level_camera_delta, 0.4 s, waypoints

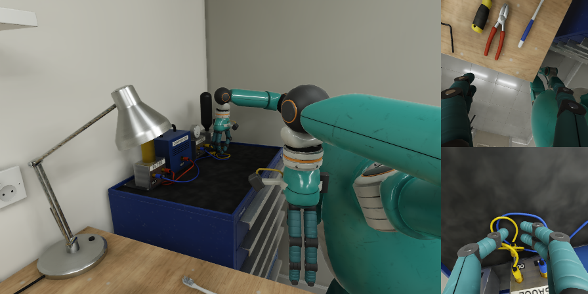R 0 373 1156, -3 100 3, -63 1 -78, 20, tips 0 -19 146, 12 18 147, -12 18 146. L 125 305 406, 0 100 0, 13 0 99, 126, tips 0 75 145, 12 -74 147, -12 -74 147. Base. Camera 418, -1 30 95, 100 2 0

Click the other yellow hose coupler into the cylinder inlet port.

R499527500500500500500t500500500i500499500m500500501 L500500500 B500500500
